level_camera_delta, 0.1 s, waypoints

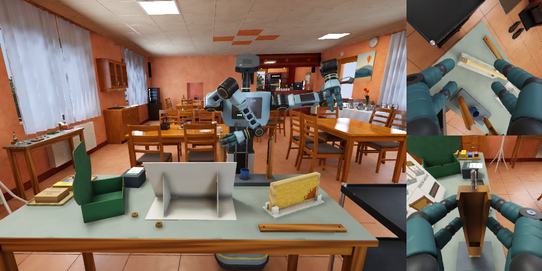R 111 329 1150, -94 34 3, 4 0 100, 31, tips 19 -24 130, 19 24 131, -19 24 131, -19 -24 130. L 655 105 987, -2 90 -44, -65 -35 -67, 51, tips 18 34 131, 19 -34 131, -19 -33 131, -19 34 131. Base. Camera 590, 0 24 97, 100 2 0

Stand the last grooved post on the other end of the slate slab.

R500507500501499501485t500521493i500465482m500464482r500535482 L500500500499500499501i500500499m500499499r500500499 B500500500
